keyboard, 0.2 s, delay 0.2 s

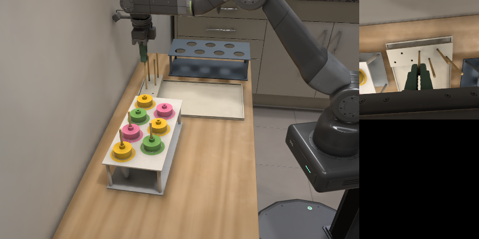R -130 571 1133, 0 100 0, 14 0 99, 4. Base. Camera 737, 0 60 80, 100 1 0

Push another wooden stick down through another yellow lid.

> d7 r27 s39 x4
